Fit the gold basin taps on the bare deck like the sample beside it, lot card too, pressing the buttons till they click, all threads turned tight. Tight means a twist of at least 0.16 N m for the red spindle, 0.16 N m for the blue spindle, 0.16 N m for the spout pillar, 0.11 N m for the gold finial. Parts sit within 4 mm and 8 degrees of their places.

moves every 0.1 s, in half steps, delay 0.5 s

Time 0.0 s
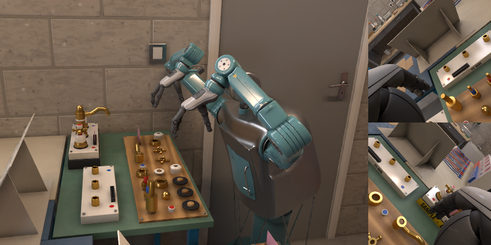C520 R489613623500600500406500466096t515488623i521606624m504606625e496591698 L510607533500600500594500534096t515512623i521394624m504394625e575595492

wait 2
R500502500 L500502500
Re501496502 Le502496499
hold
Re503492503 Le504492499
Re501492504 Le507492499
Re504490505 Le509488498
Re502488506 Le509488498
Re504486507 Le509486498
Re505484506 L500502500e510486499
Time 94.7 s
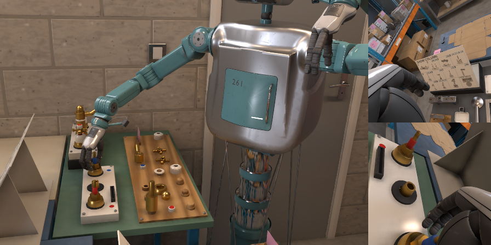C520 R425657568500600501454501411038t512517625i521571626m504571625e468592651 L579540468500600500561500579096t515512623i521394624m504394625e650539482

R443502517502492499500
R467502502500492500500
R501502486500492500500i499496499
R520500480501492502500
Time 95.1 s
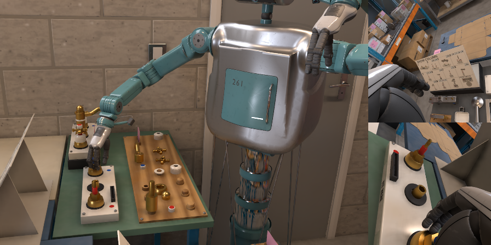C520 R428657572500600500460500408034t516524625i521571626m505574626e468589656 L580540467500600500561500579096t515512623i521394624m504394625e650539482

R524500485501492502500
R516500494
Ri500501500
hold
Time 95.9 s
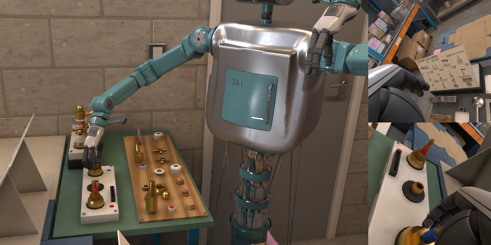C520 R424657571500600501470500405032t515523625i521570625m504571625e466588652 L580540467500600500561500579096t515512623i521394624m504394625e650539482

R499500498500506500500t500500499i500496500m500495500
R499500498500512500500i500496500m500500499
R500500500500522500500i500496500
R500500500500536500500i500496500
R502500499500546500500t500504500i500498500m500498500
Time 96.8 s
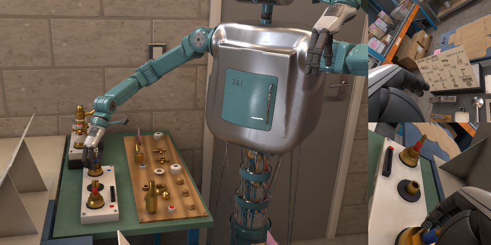C520 R424657571500600500458500409027t515524624i521565625m504567625e467589653 L579540467500600500561500579096t515512623i521394624m504394625e650539482

R499498498501570502500
R499498498501558502500t504527491
R499498498500544500500
R499498498500532500500
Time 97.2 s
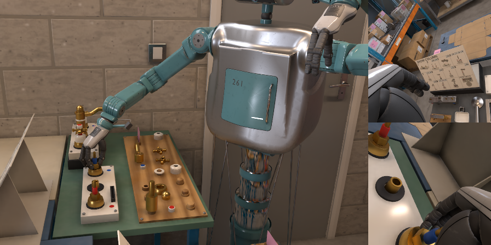C520 R424657571501600500423501436023t514526624i521564625m504565625e472596653 L580540468500600500561500579096t515512623i521394624m504394625e650539482

R499498498500518500500
Rt504525492i499484494m501492497
Rt505527491i499482494m501491497
Rt505525492i498484494m501492497
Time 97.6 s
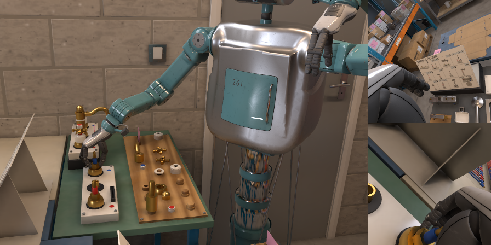C520 R424657571500600500402500478022t514527624i522564625m503564625e479607644 L580540467500600500561500579096t515512623i521394624m504394625e650539482

R499498498501502502500t505527491i498482494m501491497
R499498498500524500500
R499498498500544500500
R499498498500534500500i499482493
hold
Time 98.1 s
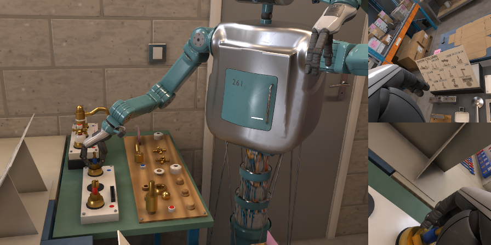C520 R423657571501600500401501490022t514527624i522564625m504564625e481609640 L580540467500600500561500579096t515512623i521394624m504394625e650539482

hold
R499498498500526500500
R499498498500546500500
R499498498500536500500
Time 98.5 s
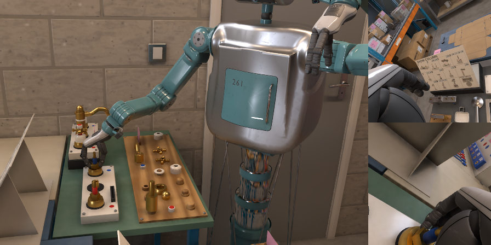C520 R423657571500600500400500506023t515526624i521564625m504564625e482611635 L580540468500600500561500579096t515512623i521394624m504394625e650539482

hold
R500498500
hold
Rt508528490
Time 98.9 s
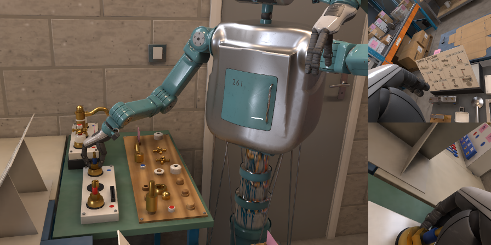C520 R423657571500600500402501518023t515526624i521563625m504564625e483612631 L580540468500600500561500579096t515512623i521394624m504394625e650539482

hold
R500498500500514500500
R498498501500540500500
R500498500500544500500
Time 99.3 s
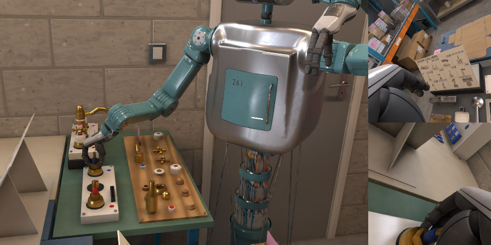C520 R423657571500600500406501533023t512526624i521563625m504565625e484613626 L580540468500600500561500579096t515512623i521394624m504394625e650539482

R500498500501524502500
hold
Rt511528490m500490496
hold
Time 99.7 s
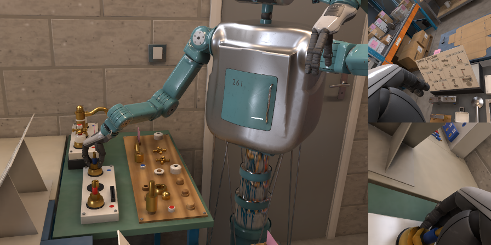C520 R423657571500600499408501540023t513526624i522563625m504564625e484613625 L580540468500600500561500579096t515512623i521394624m504394625e650539482

Rt506515496i499491497m500495498
R498498501500500500500t499500500i500499500m501500500
R500498500500494500500t500499500i500501500m500501500
R500498500500484500500t500499500i500502500m500502500
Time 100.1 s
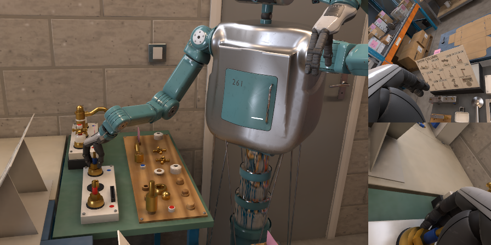C520 R423657571500600500416500553023t511526624i522563625m504565625e485614619 L579540467500600500561500579096t515512623i521394624m504394625e650539482

R502500499500464500500t500499500i500502500m500503500e491496542
R502502499500440500500t500498500i500503500m500503500
R501500502499424498500t502495500i500506500m500506500
R503500500499420498500t503497500i499506500
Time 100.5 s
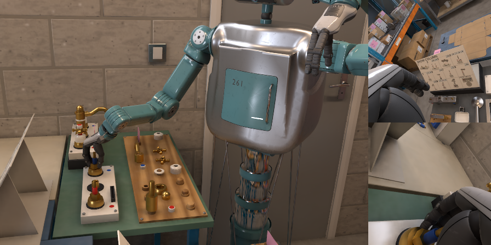C520 R423657571500600500415500553025t511524624i522564625m504565625e485614619 L580540467500600500561500579096t515512623i521394624m504394625e650539482

R502500499500436500500m500503500
R502500499500468500500
Rt501501500i500501500
hold
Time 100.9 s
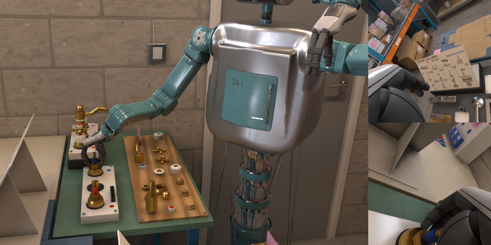C520 R423657571500600500403500522030t511523624i522567625m504569625e484613628 L580540467500600500561500579096t515512623i521394624m504394625e650539482

hold
R498500501500502500500t501505500i500495500m500495500
R498500501500504500500
R498500501500504500500i500495500m500495500
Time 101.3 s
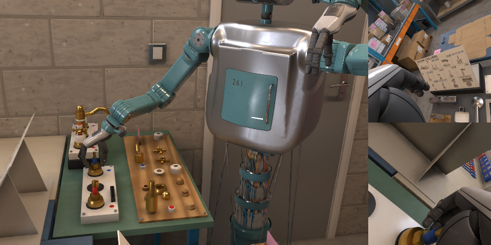C520 R423657571500600500401500486037t514520624i521572625m504573625e481609640 L580540467500600500561500579096t515512623i521394624m504394625e650539482

R500500500500506500500t500504500i500495500m500495500
R500500500500514500500t500499500i500495500m500495500
R500500500500524500500i499500500m500495500
R500502500500530500500t500501500i500498500m500499500
R500502500500536500500t501512498i499492498m500496498
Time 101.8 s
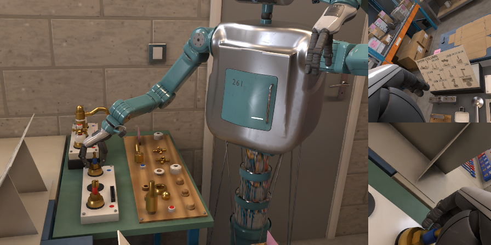C520 R423657571500600500401500487030t515524624i521569625m504569625e481609640 L580540467500600500561500579096t515512623i521394624m504394625e650539482

R501500502500544500500t502523494i500485496m500493497e505510456
R500500500500552500500t503529490i499481493m500489495
R500500500500554500500
R500498500500552500500t507528490i498482493m501487495
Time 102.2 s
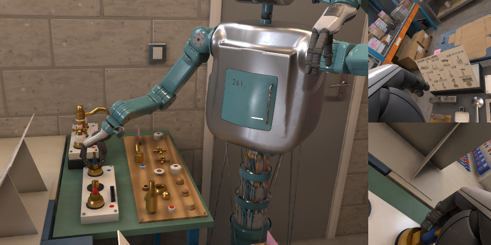C520 R423657571500600500400500497027t515524624i521566626m504565626e482611637 L580540467500600500561500579096t515512623i521394624m504394625e650539482

R498498501500542500500
R498498501500532500500t511528491
R500498500502518499500
Rt514528490m500489496
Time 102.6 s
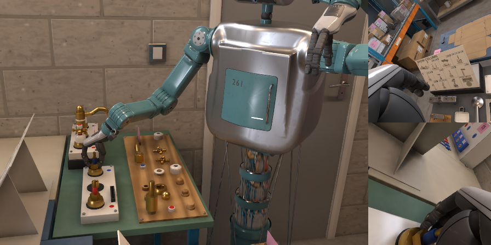C520 R423657571500600499404500529023t512527624i522563625m504565626e484613628 L579540467500600500561500579096t515512623i521394624m504394625e650539482

hold
Rt515529490
R500500500501506502500
R500500500500526500500t516529490
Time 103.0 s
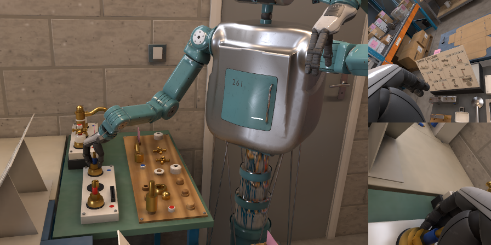C520 R423657571500600499418501557021t508527624i521562625m504564625e485614618 L579540467500600500561500579096t515512623i521394624m504394625e650539482

R498498501500546500500
R500498500500536500500
Rt517529489
hold
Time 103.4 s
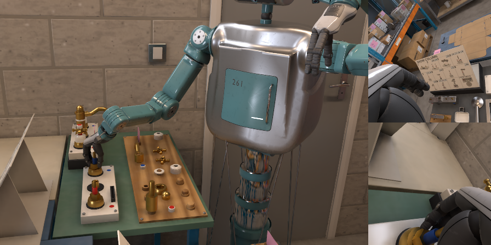C520 R423657571501600500419501558021t508528624i521562625m504564625e485613617 L579540467500600500561500579096t515512623i521394624m504394625e650539482

Rt519530489
hold
Rt520530489
Rt511515496i499491497m500495498
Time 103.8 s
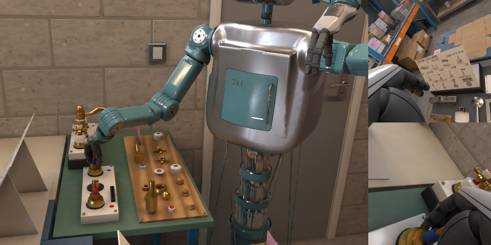C520 R423657571500600500433500574020t507528624i521562625m504563625e485612611 L579540467500600500561500579096t515512623i521394624m504394625e650539482

R500500500500502500500t499500500i500499500m500499500
R500498500500500500500t500499500i500501500m500501500
R500498500500498500500t500499500i500502500m500502500
R500500500500498500500t501499500i500502500m500502500
R500500500500498500500t501498500i500502500m500503500
R500486500500500500500t505492500i500508500m500508500
R500460500500506500500t507488500i500513500m500513500
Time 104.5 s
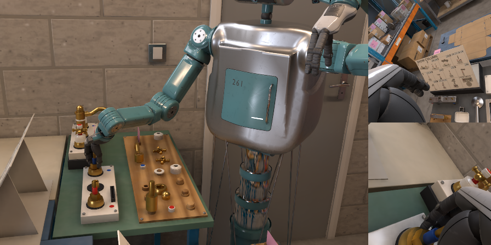C520 R423657571500600500433500575022t507527624i522563625m503564625e485612611 L580540467500600500561500579096t515512623i521394624m504394625e650539482

R500434500500508500500t506485501i499517500m501516500e480486496
R499414498t504490501e488488486
R516428494500486500500e529512472
R547464484502462499500i500502500e564534485
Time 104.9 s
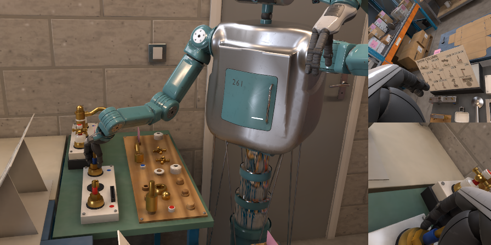C520 R423657571500600500432500573026t507525624i522566625m503566626e485613611 L580540467500600500561500579096t515512623i521394624m504394625e650539482

R570496480502446499500e567540519
R577510476500440500500e552534545
R577518473500438500500
R577520473500438500500
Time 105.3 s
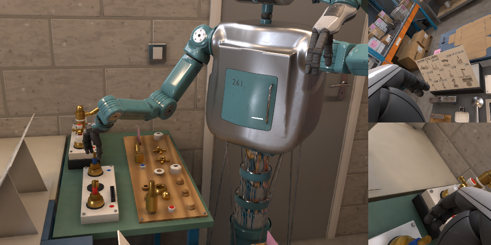C520 R423644571499600499435500576057t514510625i521582625m504582626e483611610 L580540467500600500561500579096t515512623i521394624m504394625e650539482

R577522473502438499500
R577524473500438500500
R576526475499438498500t501501500
R576528475499438498500e510498557
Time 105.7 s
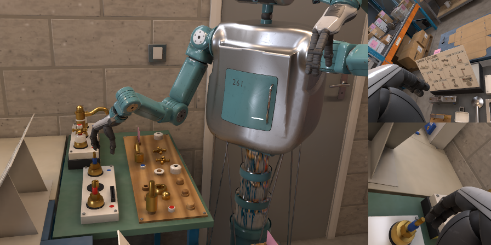C520 R435640567500600499413500549061t514509625i521584625m504584626e495618612 L580540467500600500561500579096t515512623i521394624m504394625e650539482

R576530472500438500500
R577534473500438500500
R577536473500438497500
R576538475500438497500
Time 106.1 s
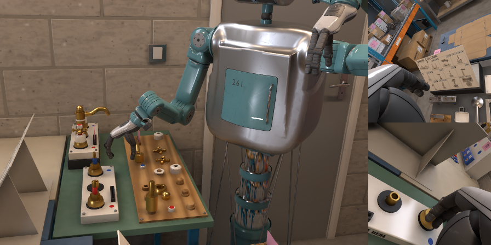C520 R452645561499600500400499504061t514509625i521584625m504584626e502621625 L580540467500600500561500579096t515512623i521394624m504394625e650539482

R569536476499442498500
R558532482499452498500
R539522487499468498500
R516510494500486500500
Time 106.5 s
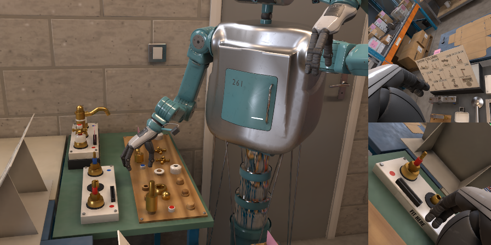C520 R468651556499600500409499459060t515509625i521584625m504584626e504621636 L580540467500600500561500579096t515512623i521394624m504394625e650539482

R503502497
hold
hold
R499518498
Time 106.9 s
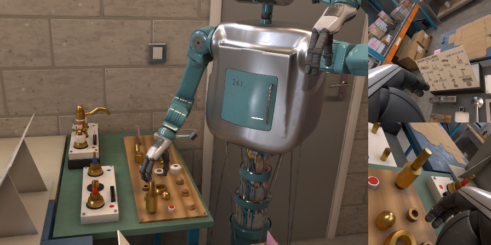C520 R483658551500600500434500425060t515509625i521584625m504584626e502619642 L580540467500600500561500579096t515512623i521394624m504394625e650539482

R499538498
R500542500
R501534502
R501520502
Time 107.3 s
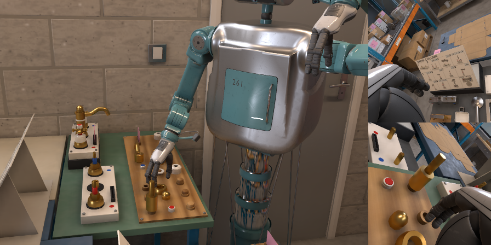C520 R486660550500600500438500421060t515509625i521584625m504584626e502619642 L580540467500600500561500579096t515512623i521394624m504394625e650539482

hold
hold
hold
Rt500504500i500495500m500495500
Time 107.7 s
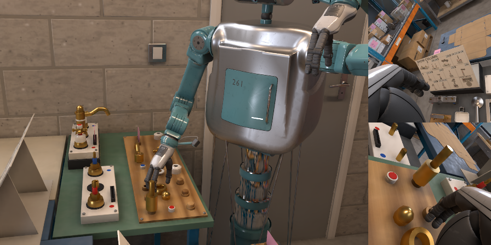C520 R485666549500600500438500421060t515509625i521584625m504584626e503619642 L580540467500600500561500579096t515512623i521394624m504394625e650539482

hold
Ri500495500m500495500
Rt500504500i500495500m500494500
Rt500504500i500495500m500494500
Ri500495500m500494500
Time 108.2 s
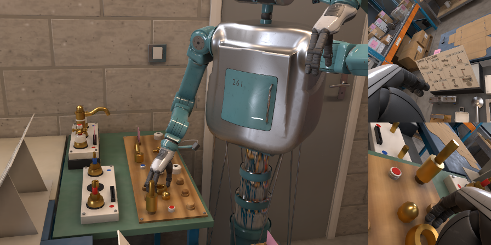C520 R486668550500600500438500421060t515509625i521584625m504584626e504619642 L580540467500600500561500579096t515512623i521394624m504394625e650539482

Rt500499500i500495500m500500499
Rt500501499i500499499m500499499
Rt500508499i500497499m500497499
Rt501515498i500494499m500495499
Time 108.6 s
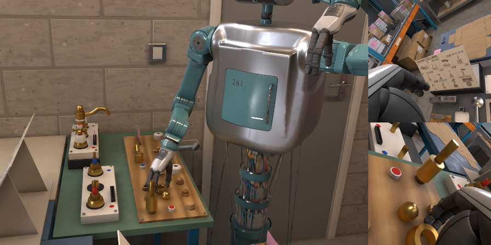C520 R486668550500600500438500421048t515514625i521577626m504577626e504619642 L580540467500600500561500579096t515512623i521394624m504394625e650539482

Rt501518498i500491499m500494499
Rt501516498
Rt500516497i499490498m500492498
hold
hold
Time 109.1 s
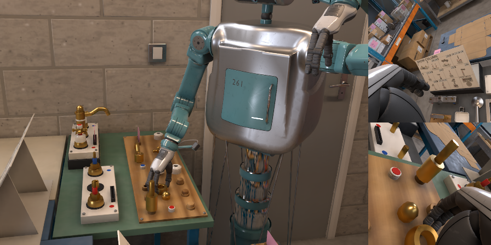C520 R486668550500600500438500421046t515514624i521574625m504575625e504619642 L580540467500600500561500579096t515512623i521394624m504394625e650539482

R492480499500496500500e479492503
R477460498500492500500
R441460493500484500500t500516498i500492499m501492499
R407470490500476500500t500506499i500496500m500496500
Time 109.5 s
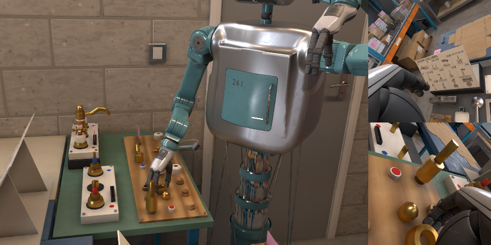C520 R486668550500600500438500421043t516517625i521573625m504575625e504619642 L580540467500600500561500579096t515512623i521394624m504394625e650539482

R387472488499472498500t500504500i500496500m500496500
R403476491499474498500t499495503i501502502m500499502
R448486495t499497503i501501502m500498502
Rt499499502i500499501m500497501
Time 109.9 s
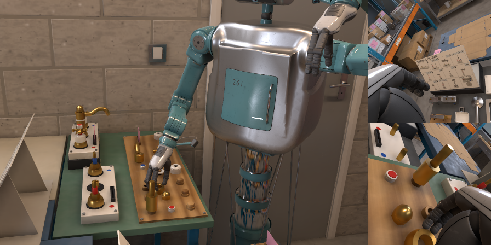C520 R483664550500600500440500420027t516526623i520566624m504570624e500618643 L580540467500600500561500579096t515512623i521394624m504394625e650539482

R500500500t500505500i500495500m500495500
Rt500506500i500495500m500494500
Rt500506500i500495500m500495500
Rt500505500i500495500m500494500
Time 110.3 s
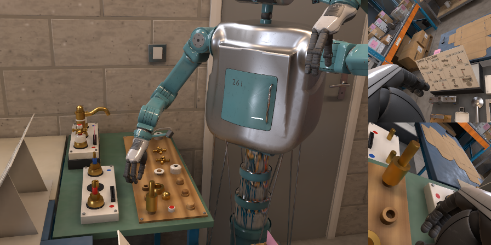C520 R463658547500600500456500410016t516532623i521562624m504565624e482609642 L579540467500600500561500579096t515512623i521394624m504394625e650539482

Rt500505500i500495500m500494500
Rt500505500i500495500m500494500
R508500501t500495500i500505500m500506500
R531502505500502500500t500488500i500512500m500513500
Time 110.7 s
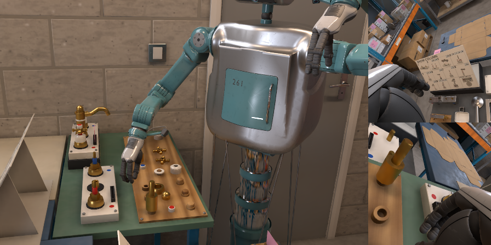C520 R461658547500600500458500409012t515533625i521560625m504560626e481608641 L580540467500600500561500579096t515512623i521394624m504394625e650539482

R557506509500504500500t500482500i500518500m500515500
R581510512500506500500t500481500i500519500m500518500
R585510514t500481500i500519500m500519500
R571508513501504502500t500486500i500514500m500516500
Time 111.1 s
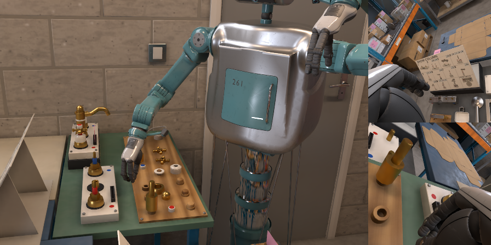C520 R461658547500600500458500409000t515539625i521554626m504553626e481608641 L580540467500600500561500579096t515512623i521394624m504394625e650539482

R549506508
R523504502500502500500
R506502500
hold
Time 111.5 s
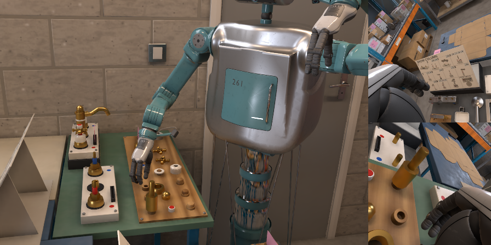C520 R472659549500600500455500411032t515523625i521571626m504569626e487612644 L580540467500600500561500579096t515512623i521394624m504394625e650539482

hold
R500520500
R500538500
R500542500
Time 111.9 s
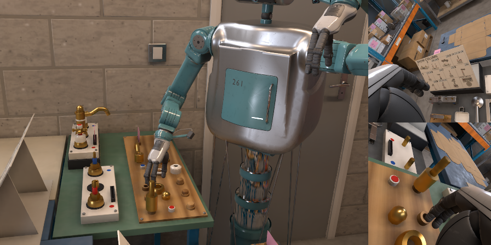C520 R483660551500600500453500412060t515510625i521584626m504584626e494615645 L580540467500600500561500579096t515512623i521394624m504394625e650539482

R500534500
R500520500
hold
hold
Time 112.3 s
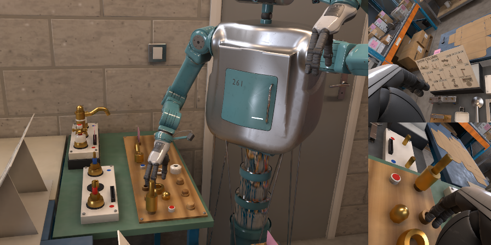C520 R483663551500600500453500412060t515509625i521584626m504585626e494615646 L580540467500600500561500579096t515512623i521394624m504394625e650539482

hold
Rt500504500i500496500m500495500
hold
Ri500496500m500495500
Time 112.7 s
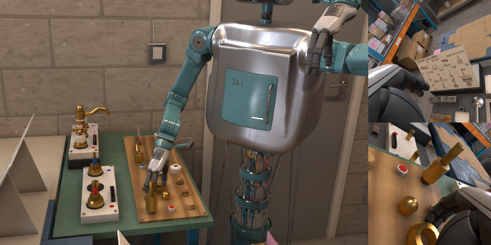C520 R483669551500600500453500412060t515509625i521584626m504585626e496616645 L580540467500600500561500579096t515512623i521394624m504394625e650539482

Rt500504500i500495500m500494500
Ri500495500m500494500
Rt500504500i500495500m500494500
Rt500499500i500494500m500499500
Ri500497499m500500499
Rt501511498i500494498m500495498
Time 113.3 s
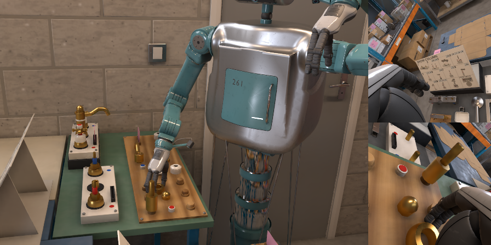C520 R483669551500600500453500412053t515513625i521581626m504580626e496616645 L580540467500600500561500579096t515512623i521394624m504394625e650539482

Rt502524495i499488497m500492497
Rt502532492i499483496m500489497
hold
Ri500481496m500488497
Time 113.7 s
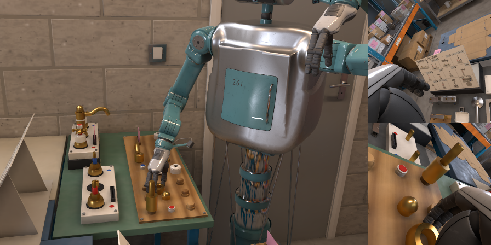C520 R483669551500600500453500412047t515514625i521576626m504576626e496616645 L580540467500600500561500579096t515512623i521394624m504394625e650539482

hold
hold
hold
R493480498502498499500
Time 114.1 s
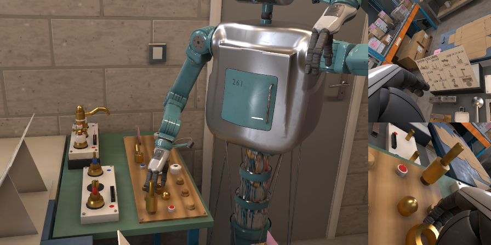C520 R483669551500600500453500412043t516516624i521574625m504575625e496616645 L580540467500600500561500579096t515512623i521394624m504394625e650539482

R480462498502496499500t501522496i499486497m501491498
R444458493500490500500t501520496i499489498m501491498
R407468490498484501500t500523495i498487497m501492498
R383474487500480503500t497526494i498485496
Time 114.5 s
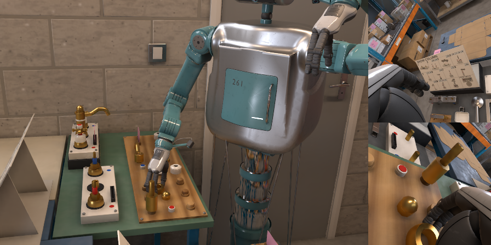C520 R483669551500600500453500412042t515517624i522573625m503574625e496616645 L580540467500600500561500579096t515512623i521394624m504394625e650539482

R385476485500478500500t500518494i499487496m500492499
R389472487500478500500t501512496i500490497m500492499
R413476490500484500500t499487506i501507504m500501502
R455488494t499488506i501507504m500500503
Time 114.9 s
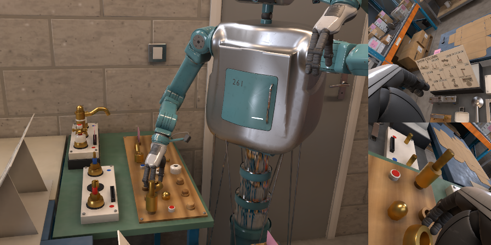C520 R479663550501600500457501410036t519519624i522571625m504568624e490613645 L580540467500600500561500579096t515512623i521394624m504394625e650539482

Rt499491505i501504503m500500502
Rt499501502i500498501m500497501
R500500500t500504500i500496500m500495500
Rt500505500i500495500
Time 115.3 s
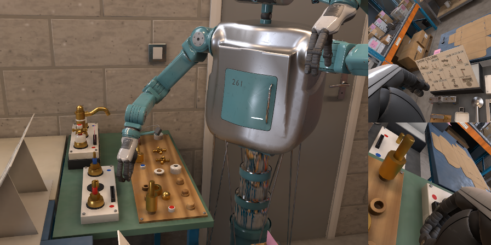C520 R454657547500600501471501404000t516545618i520555621m504560622e474603641 L579540467500600500561500579096t515512623i521394624m504394625e650539482

Rt500505500i500495500m500495500
Rt500504500i500495500m500495500
R510502499500508500500t500494500i500506500m500506500
R531506500500528500500t500487500i500513500m500513500
